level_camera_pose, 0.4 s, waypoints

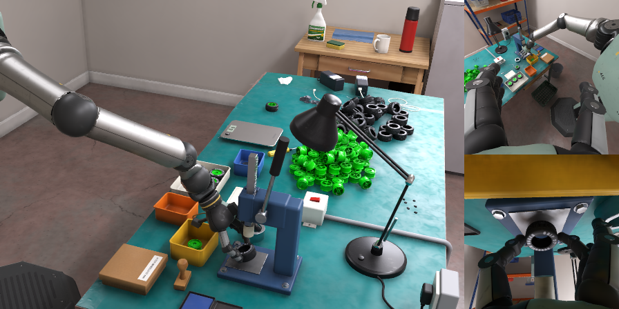R 63 931 1181, 55 81 -18, 31 0 95, 52, tips 0 -36 145, 23 85 142, 0 34 147, -23 85 142. L -438 372 1770, 36 49 -79, -92 7 -38, 126, tips 0 76 145, 23 -74 147, 0 -74 147, -23 -74 147. Camera 987, 2 48 88, 100 -4 0
R516733545555581482531500595052t500500500i500500500m500500500r500500500 L390593692536549421408507462126t500500500i500500500m500500500r500500500

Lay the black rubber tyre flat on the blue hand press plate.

R518735544555581482531500595037t500505499m500493499 L391593693536549421408507462126
